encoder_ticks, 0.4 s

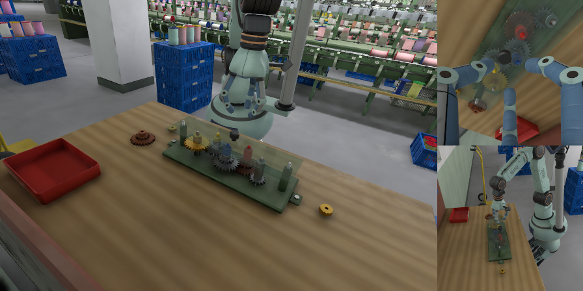R joints -34 2 108 -6 62 29, 331 218 200, 0 0 -100, 99 13 0, 45, tips 0 -30 147, 26 15 146, -27 15 147. Torso joints 227. Base. Camera 841 449 446, -72 -42 -55, -54 84 8
1659,2072,3277,1977,2752,2383,45,0,-30,147,26,15,146,-27,15,147,227,0,0,2048

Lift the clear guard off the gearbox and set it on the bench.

1689,2106,3354,1970,2642,2439,45,0,-31,147,27,15,146,-27,15,147,227,0,0,2048
